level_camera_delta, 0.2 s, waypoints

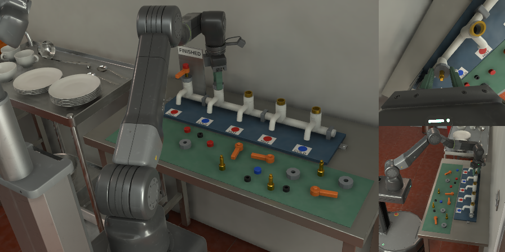R 30 782 1449, 0 100 0, 15 0 -99, 38. Base. Camera 894, -5 55 83, 100 9 0

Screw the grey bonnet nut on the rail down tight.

R500500500499560500495 B500500500
